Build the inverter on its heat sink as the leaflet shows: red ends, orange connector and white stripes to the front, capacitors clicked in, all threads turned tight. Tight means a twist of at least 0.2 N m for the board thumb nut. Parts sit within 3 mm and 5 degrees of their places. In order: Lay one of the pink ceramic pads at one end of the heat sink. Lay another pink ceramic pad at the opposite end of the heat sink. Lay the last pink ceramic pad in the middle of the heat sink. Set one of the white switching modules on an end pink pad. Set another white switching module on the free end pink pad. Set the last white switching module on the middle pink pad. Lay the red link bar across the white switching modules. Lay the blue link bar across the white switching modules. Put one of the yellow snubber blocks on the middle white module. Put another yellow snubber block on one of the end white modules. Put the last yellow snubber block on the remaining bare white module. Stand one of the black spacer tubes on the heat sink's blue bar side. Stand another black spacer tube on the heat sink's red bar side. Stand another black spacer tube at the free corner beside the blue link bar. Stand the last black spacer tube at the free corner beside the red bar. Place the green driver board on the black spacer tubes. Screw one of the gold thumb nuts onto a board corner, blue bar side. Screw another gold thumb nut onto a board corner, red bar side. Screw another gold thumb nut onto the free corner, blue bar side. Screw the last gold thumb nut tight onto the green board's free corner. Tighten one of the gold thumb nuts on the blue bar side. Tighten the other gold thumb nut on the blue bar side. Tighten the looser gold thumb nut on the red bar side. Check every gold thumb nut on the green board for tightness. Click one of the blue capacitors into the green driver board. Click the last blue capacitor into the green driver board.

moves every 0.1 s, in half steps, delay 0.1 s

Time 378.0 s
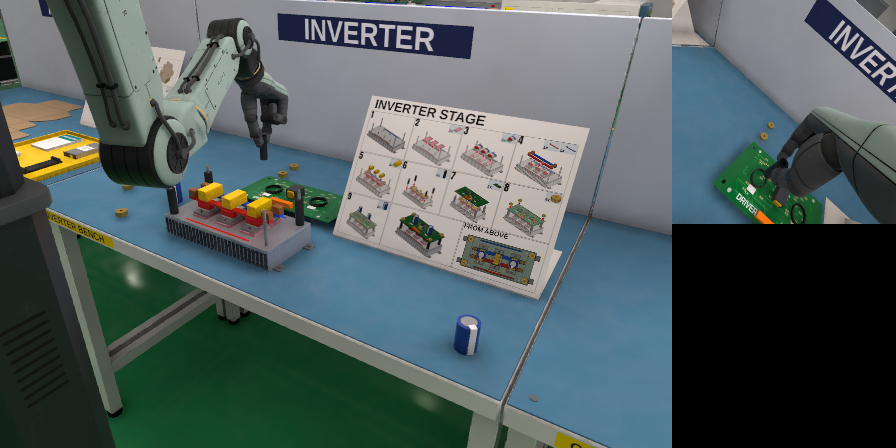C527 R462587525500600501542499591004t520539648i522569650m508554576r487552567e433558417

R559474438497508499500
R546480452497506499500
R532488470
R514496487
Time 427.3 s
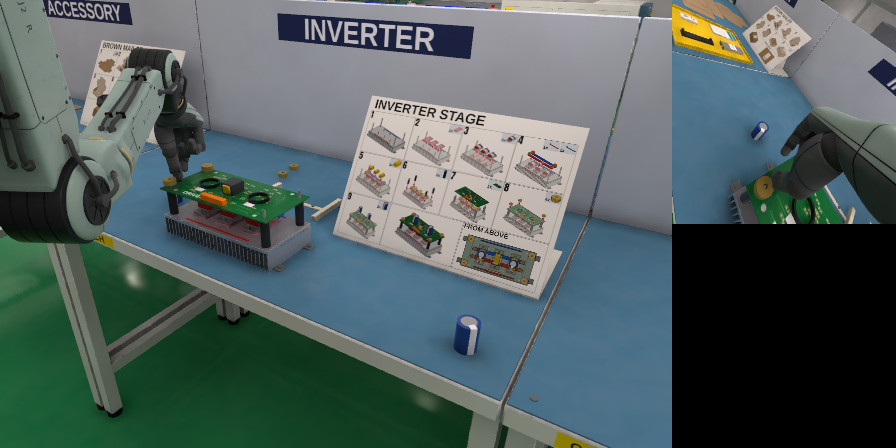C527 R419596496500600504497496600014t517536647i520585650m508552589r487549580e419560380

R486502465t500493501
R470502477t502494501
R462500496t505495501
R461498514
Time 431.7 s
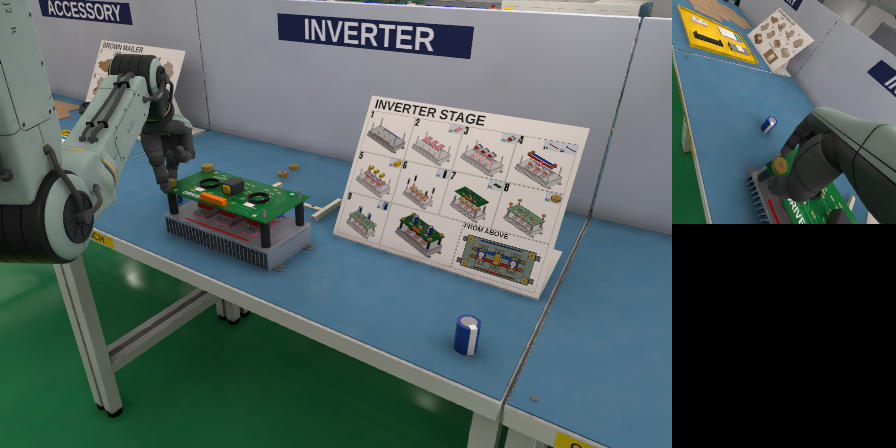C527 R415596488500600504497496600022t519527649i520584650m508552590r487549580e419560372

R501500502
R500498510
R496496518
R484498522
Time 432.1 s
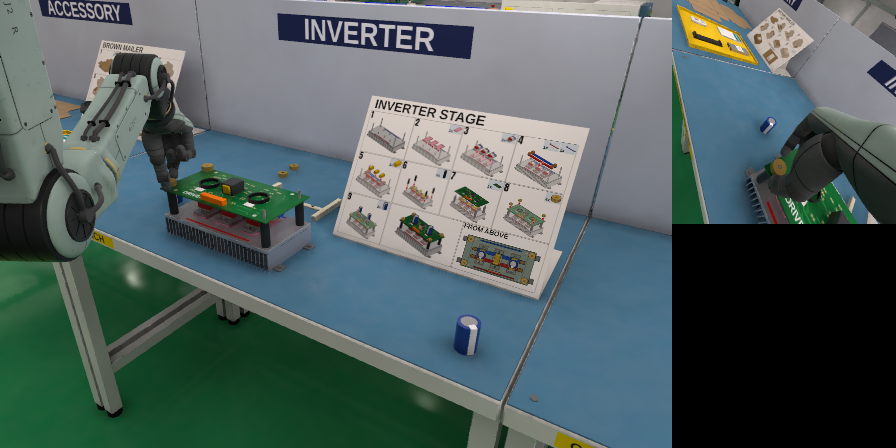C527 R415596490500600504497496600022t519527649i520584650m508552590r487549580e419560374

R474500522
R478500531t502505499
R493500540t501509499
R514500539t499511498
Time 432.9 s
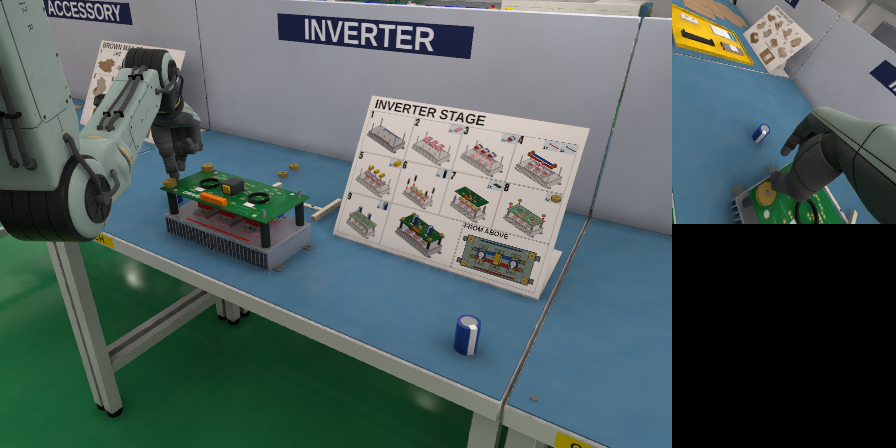C527 R418596498500600504497496600015t519534648i520584650m508552590r487549580e419560382

R504500462t500495501
R485502466
R469502476t503494501
R461500494
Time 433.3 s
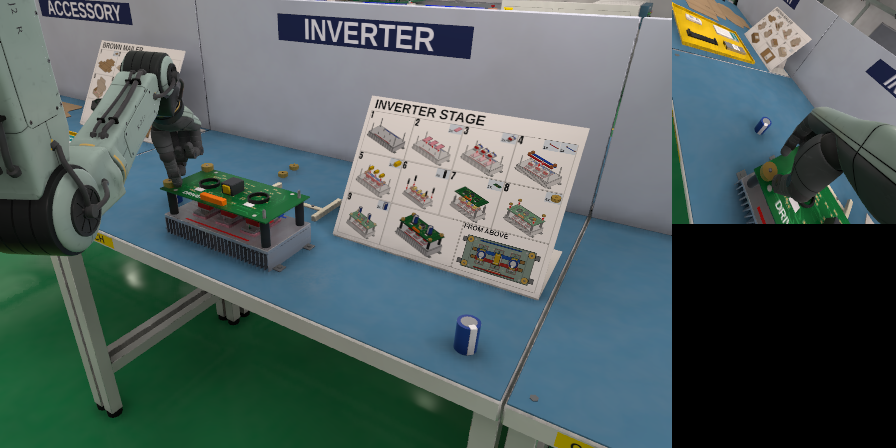C527 R417596491500600504497496600022t515528649i520584650m508552590r487549580e419560375

R461500514t507499500
R472500533
R490500543t505507499
R514500539t501508499
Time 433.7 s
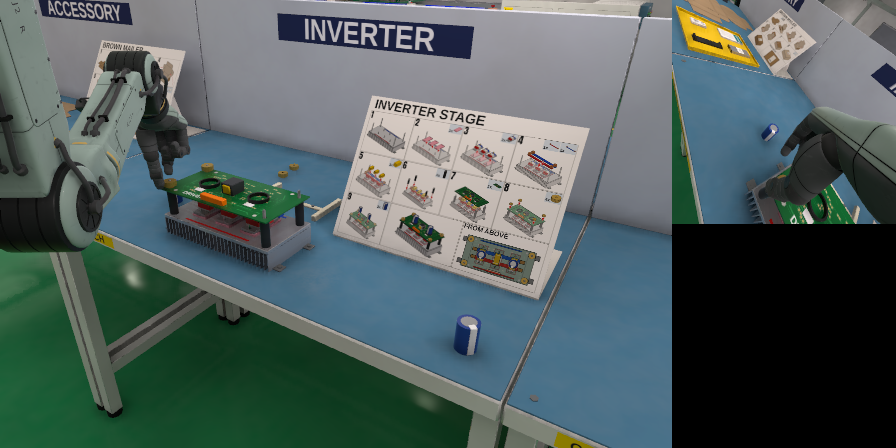C527 R411596495500600503497497600027t524522649i520584650m508552590r487549580e419560380

R533498528t498509499
R542498506t494506500
R539500486t491502500
R524502469t493498500
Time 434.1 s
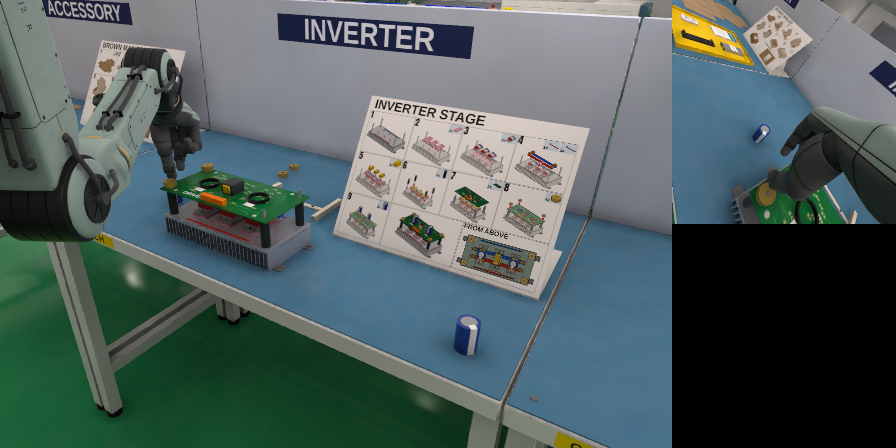C527 R418595498500600504497496600013t523536648i520584650m508552590r487549580e419560382

R507502460t495494501
R485500464t498492501
R472500473t500493501
R476502478t503495501
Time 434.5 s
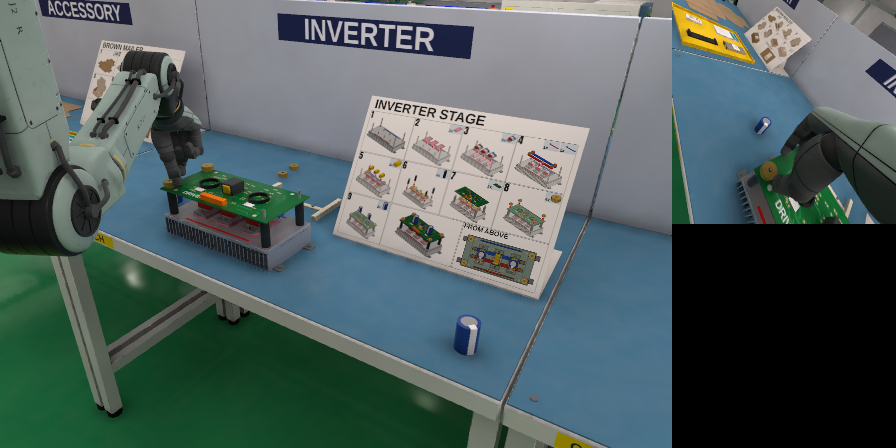C527 R417596490500600504497496600021t515528648i520584650m508552590r487549580e419560374

R491504482t504498501
R499502488t503500500
Rt502502500
hold
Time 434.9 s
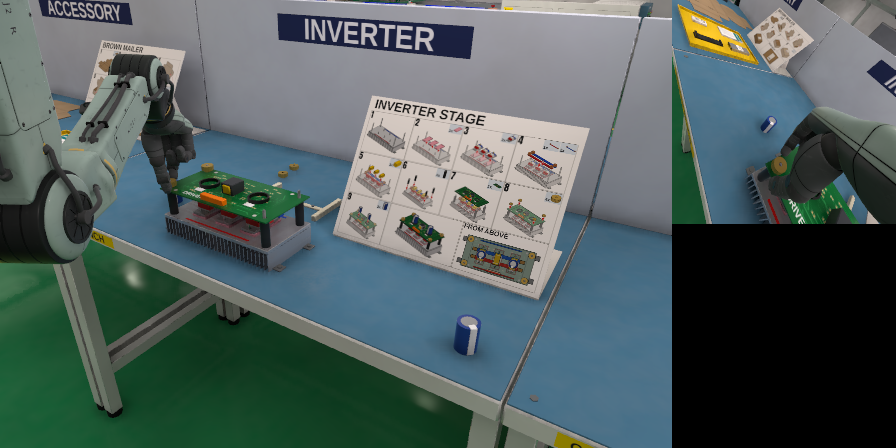C527 R415596487500600504497496600022t519527649i520584650m508552590r487549580e419560371

hold
R502476506t500497500i499503500
R509454516500502500500t500493500i499506500
R527458547500506500500
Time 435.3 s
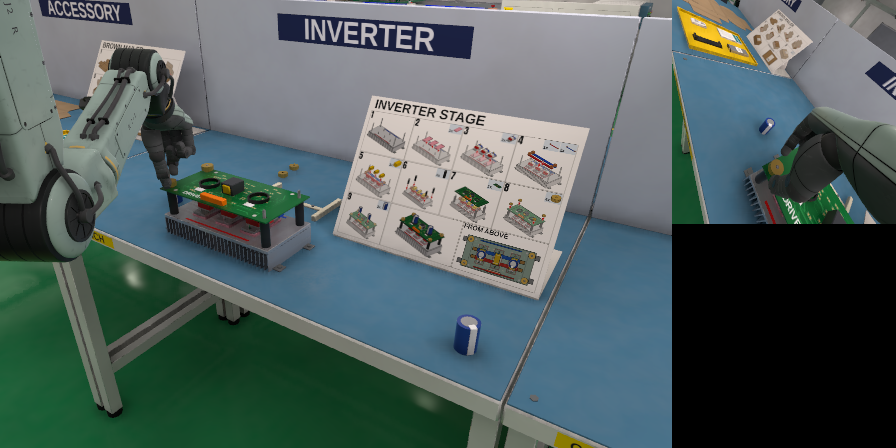C527 R416591489500600504497496600026t519525649i519587650m508552590r487549580e419560374

R546472578500508500500i500504500
R555484594500510500500
R559492599500512500500
R559496599500512500500
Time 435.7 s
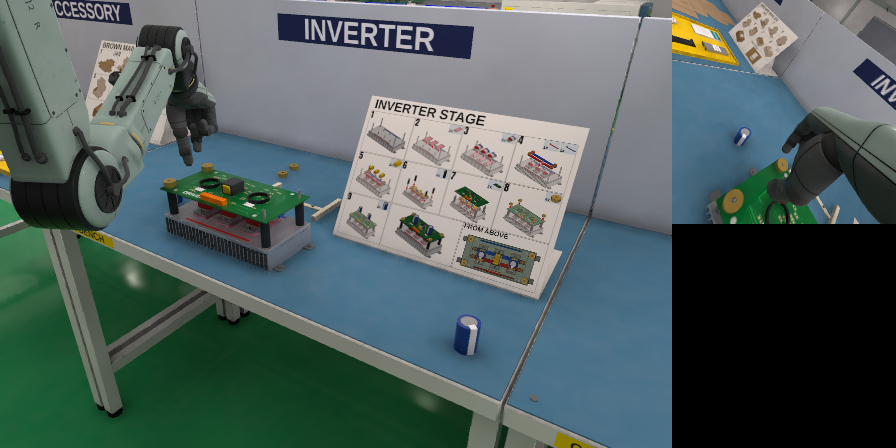C527 R427587508500600504505496600031t519522649i519591650m508552590r487549580e421558395

R559498599502512499500
R559500599502512499500
R559500599502512499500
R559502599502512499500
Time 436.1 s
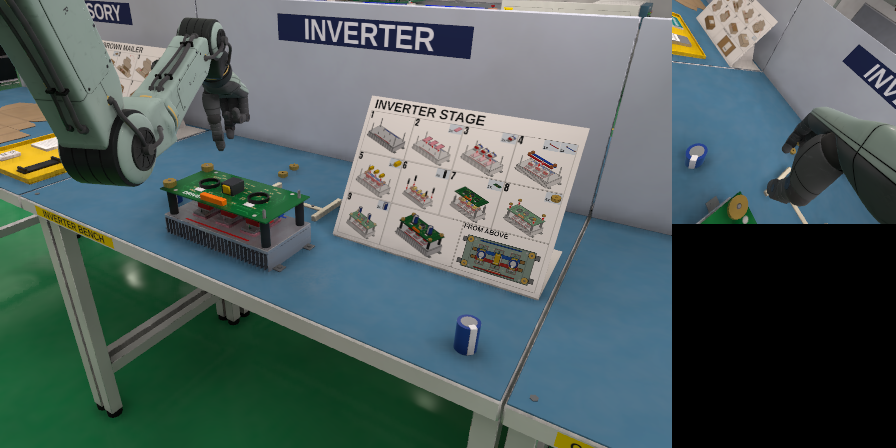C527 R441587530500600503513497599031t519522649i519591650m508552590r487549580e426552416

R556506595502512499500
R548510584502510499500
R540514570503508498500
R529518548503506498500
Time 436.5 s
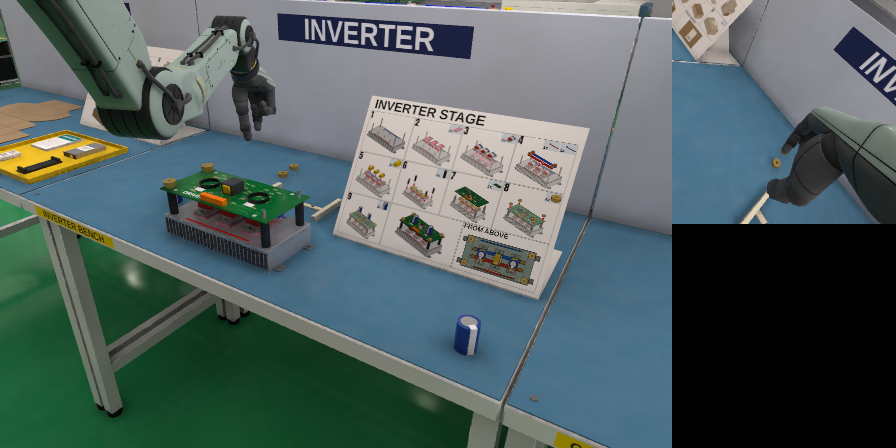C527 R452589549500600503521497598031t519522649i519591650m508552590r487549580e431542433

R517520530
R507514512
hold
R499502498
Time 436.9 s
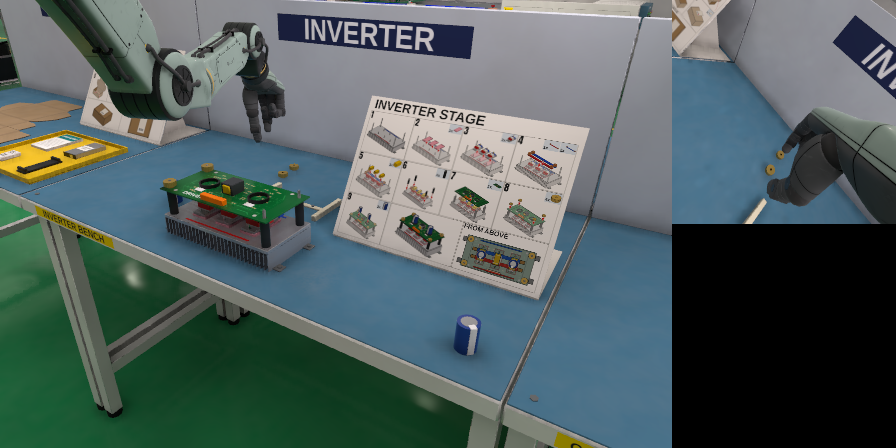C527 R454591553501600503522497598031t519522649i519591650m508552590r487549580e433539437

hold
B501500500
B509500500
B522500500
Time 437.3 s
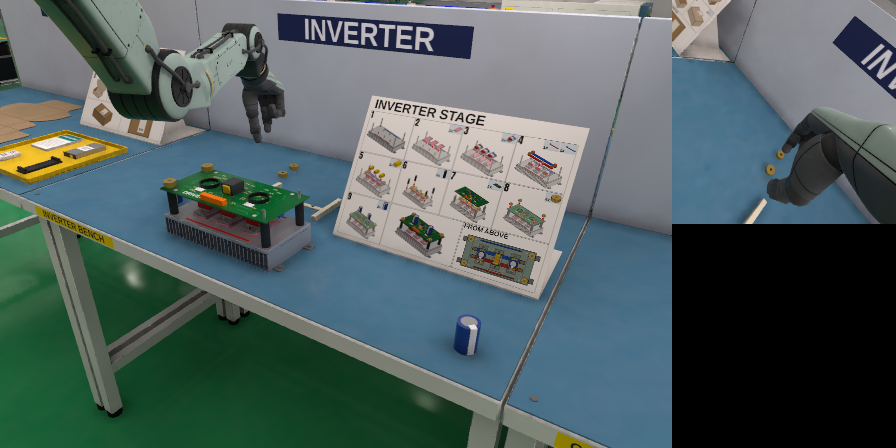C527 R455591554501600504522496597031t519522649i519591650m508552590r487549580e433539437

B532500500
B533500500
B526500500
hold
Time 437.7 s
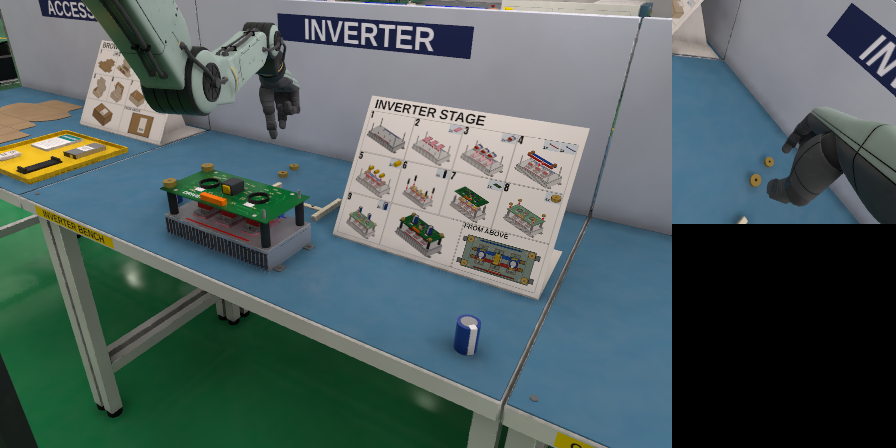C527 R465593564501600503522497598031t519522649i519591650m508552590r487549580e443539447

hold
R491490492502502499500
hold
hold
